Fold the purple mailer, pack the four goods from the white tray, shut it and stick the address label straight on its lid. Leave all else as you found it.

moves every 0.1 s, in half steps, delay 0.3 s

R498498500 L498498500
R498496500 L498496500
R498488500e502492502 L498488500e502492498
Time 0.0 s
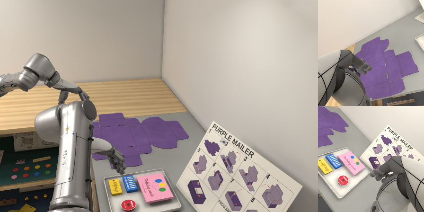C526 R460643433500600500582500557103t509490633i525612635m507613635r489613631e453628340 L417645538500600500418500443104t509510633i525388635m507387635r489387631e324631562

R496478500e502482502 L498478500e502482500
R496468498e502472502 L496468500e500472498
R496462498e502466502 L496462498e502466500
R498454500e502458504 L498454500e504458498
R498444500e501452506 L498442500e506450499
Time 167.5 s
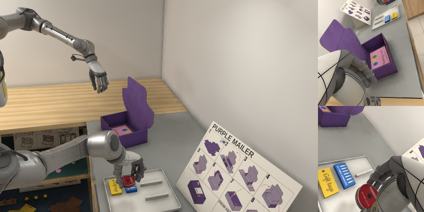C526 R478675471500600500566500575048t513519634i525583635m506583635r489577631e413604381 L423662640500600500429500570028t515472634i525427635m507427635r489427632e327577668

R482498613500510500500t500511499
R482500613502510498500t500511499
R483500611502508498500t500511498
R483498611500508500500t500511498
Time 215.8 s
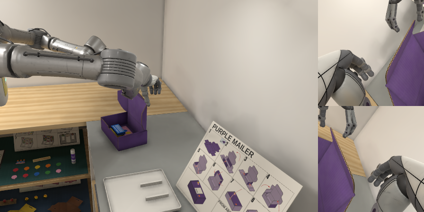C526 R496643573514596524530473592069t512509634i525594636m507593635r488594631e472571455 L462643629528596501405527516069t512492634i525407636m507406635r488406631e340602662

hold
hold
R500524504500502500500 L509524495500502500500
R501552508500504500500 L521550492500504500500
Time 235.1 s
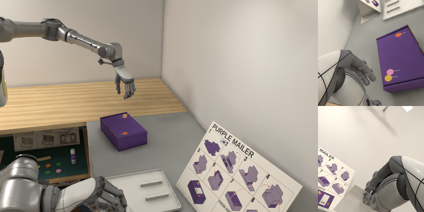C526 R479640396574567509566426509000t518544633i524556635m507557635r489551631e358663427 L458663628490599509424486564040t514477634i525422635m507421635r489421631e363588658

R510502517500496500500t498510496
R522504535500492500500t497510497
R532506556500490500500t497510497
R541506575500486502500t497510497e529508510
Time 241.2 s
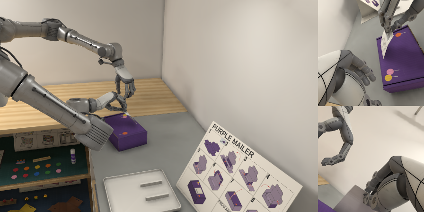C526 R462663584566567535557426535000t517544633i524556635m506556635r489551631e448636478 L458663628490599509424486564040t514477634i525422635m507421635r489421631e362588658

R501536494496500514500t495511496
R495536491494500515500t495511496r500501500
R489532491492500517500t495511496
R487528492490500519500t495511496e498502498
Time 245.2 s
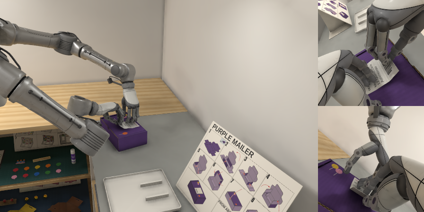C526 R457679581541588522577453544000t517542634i524558635m507559635r489552631e446639475 L466682598482598510450482584037t514477634i525425635m506423635r489420632e386600639

R493492495t498486500m500504500r500509500 Lm499489504
Rt499496501 Lr499497501
Rt501504501i500501500 Lr499498500
Rt501506501 Li500495500m500490504
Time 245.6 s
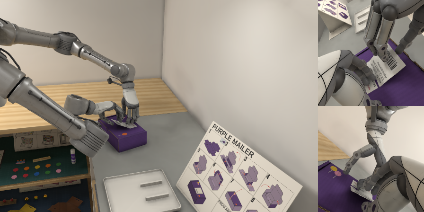C526 R454677579541588522576453544022t515530633i524569635m507569635r489567631e446639474 L466683597482598511450482584041t514477634i525419636m506421634r489419632e386600639

Li500496500r499499500
R504502502
R503502504t500501500 Li500497501
Lm500489505r500500501
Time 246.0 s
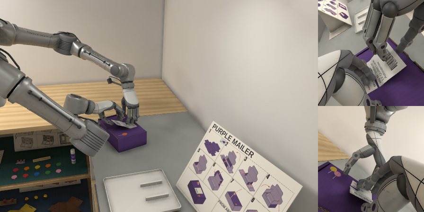C526 R454676579541588522576453544025t515529634i524571635m507570635r489571631e446639474 L466683597483598511450482584041t514477634i525419636m506421634r488418631e386601639

hold
R502500500 Li500497500r500501500
Li500497500
R498500498498498504500t499496500i500504500m500504500r500504500 Lm500488505
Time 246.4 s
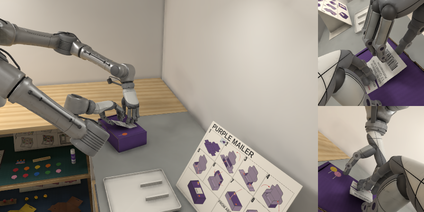C526 R454676579541588522576453544024t515530634i524571635m507570635r489571631e446639475 L466683597483598511450482584040t514477634i525420636m506422635r488419632e386601639

R495498495493496511500t499493500i500508500m500508500r500508500 Li500498500r500501500
R491496495490496519500t499491500i500509500m500509500r500509500 Lm500487505
R489496495487496523500
R489496493485496522500m500503500r500503500 Li500499501
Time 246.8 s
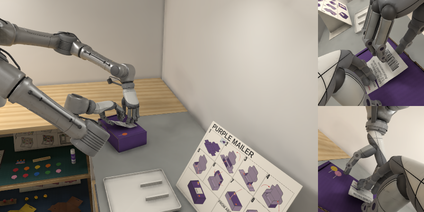C526 R454676579539589522577455546028t515528634i524573635m507573635r489573631e446638474 L466683597483598511450482584040t514477634i525420636m507423635r488420632e386601639

R489494493485496522500e514482502 Lm500486506
R491498495487496523500e514482502
R493506495487496523500e512486501 Lm499485505
R496514498490498519500 Li500500499
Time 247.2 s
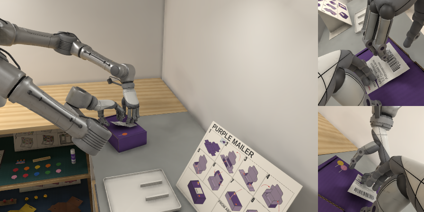C526 R451676577524596514581472551043t514521634i525580635m507580635r489581631e448637474 L466683597483598511450482584040t514477634i525420636m507423635r488421632e386601639

R502524500490500515500
R505532505493500511500
R505534505495500507500 Li500501500m500484506
R504534502498500504500
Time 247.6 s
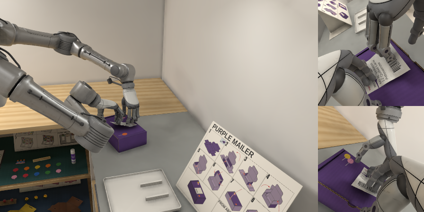C526 R449678576510599506583488555043t514521634i525580635m507580635r489581631e450634474 L466683597483598511450482584040t514477634i525420636m506423635r488421632e386601639

R500532500 Lm499483506
R500526500 L491514507
L493496507
Ri501501501m500502501 L493480509
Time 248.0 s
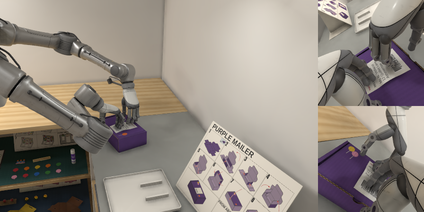C526 R450685576505600503583494555042t514521634i524580635m507580635r489581631e449635475 L466683597483598511450482584039t514477634i525421635m507423635r488421632e386600639

L491466507502498504500m501486503
Ri501503502m500504502 L480456520500494498500m501494500
Ri501505502 L459452541497488492500m501510496
R494508497m500505502e505492505 L438450561493482487500m500514495
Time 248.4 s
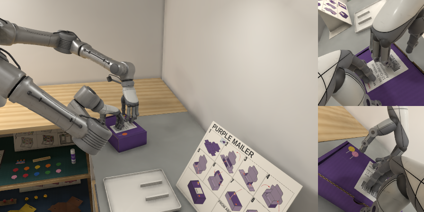C526 R450685577506600505583492555041t514521634i524578634m506578634r489581631e448636474 L465680599481597512450480584046t514477634i525421635m506409640r488421632e385599640

R496492498i501505502m500505502 L429450572492478485500m500512497e394464574
R504480502493500507500i501505501 L429450574492476485500m500506498e385464567
R513474508491500511500i501502500 L429452572492476485500e380468556
R519478512490500515500i500498499m500498499 L434454563492480485500e394470542
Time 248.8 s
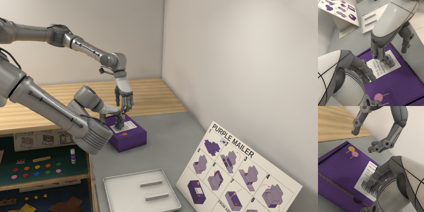C526 R450685576506600504583493555043t514521634i525580636m506581635r489581631e449636474 L456670607487599508440486579042t514477634i525421635m506418636r488421632e373594651

R523486513490500517500 L443460552493484487500e414476528
R526490515488500519500 L462474532497488494500e444484515
R530492516488500519500 L484488514498494498500
R526498515490500517500m500499500
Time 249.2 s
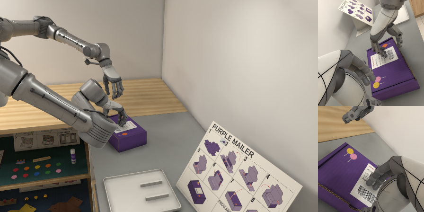C526 R452681578499600499584501555046t514521634i526583636m506583636r489581631e452632477 L444661621497600502429496570040t514477634i525421635m506421635r488421632e349586663

R519508508492500513500
R510518503
R500528500 L497498496
R498526498500500500500
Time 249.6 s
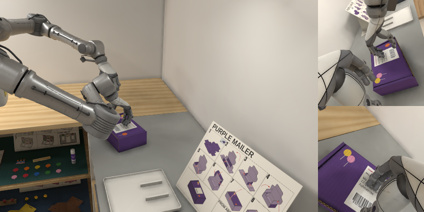C526 R458680582484598490582519554044t514521634i525581636m506581635r489581631e454626483 L440658625500600500425500566040t514477634i525421635m506421635r488421632e341584665

hold
hold
Ri500503501m500502501
R495508493i500504501
